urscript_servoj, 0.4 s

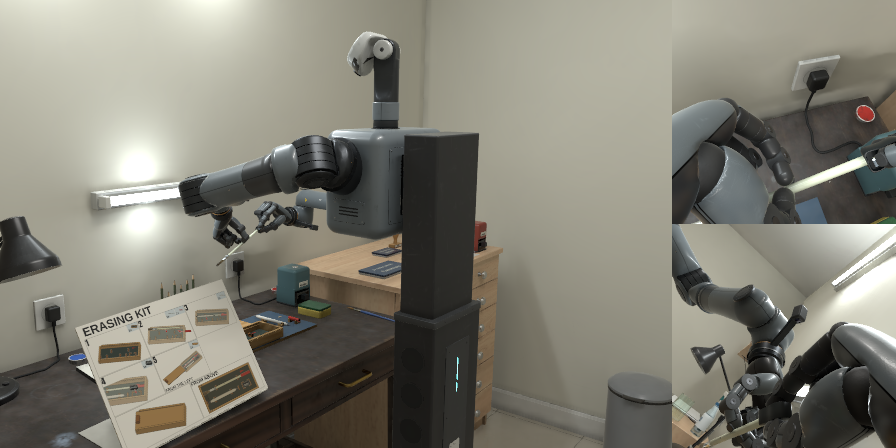R joints 46 21 8 41 113 -101 -93, 627 -123 294, 1 89 -46, -7 46 89, 0, tips 16 33 123, 24 53 124, 6 44 73, -13 40 65. L joints 63 39 -69 88 73 -51 78, 623 -45 250, -34 -58 -74, -91 2 41, 0, tips 18 -35 108, 24 -52 109, 6 -45 63, -14 -43 56. Torso joints 754. Base. Camera -901 1301 696, 64 -75 -19, -76 -65 0
servoj([0.8030, 0.3592, 0.1457, 0.7087, 1.9693, -1.7559, -1.6204]) # right
rq_move(255) # right
set_thumb([0.016, 0.033, 0.123]) # right
set_index([0.024, 0.053, 0.124]) # right
set_middle([0.006, 0.044, 0.073]) # right
set_ring([-0.013, 0.040, 0.065]) # right
servoj([1.1057, 0.6758, -1.1997, 1.5351, 1.2769, -0.8850, 1.3613]) # left
rq_move(255) # left
set_thumb([0.018, -0.035, 0.108]) # left
set_index([0.024, -0.052, 0.109]) # left
set_middle([0.006, -0.045, 0.063]) # left
set_ring([-0.014, -0.043, 0.056]) # left
set_torso([0.754])
set_base([0.000, 0.000, 0.0000])

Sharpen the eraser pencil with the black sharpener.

servoj([0.5388, 0.3728, 0.0796, 1.1226, 2.0008, -1.3996, -1.1459]) # right
set_thumb([0.018, 0.043, 0.120]) # right
set_index([0.023, 0.044, 0.121]) # right
set_middle([0.006, 0.044, 0.068]) # right
set_ring([-0.013, 0.040, 0.060]) # right
servoj([1.1053, 0.6774, -1.2003, 1.5396, 1.2735, -0.8850, 1.3651]) # left
rq_move(254) # left
set_thumb([0.019, -0.042, 0.104]) # left
set_index([0.023, -0.043, 0.104]) # left
set_ring([-0.014, -0.043, 0.057]) # left
set_base([0.000, 0.000, 0.0002])
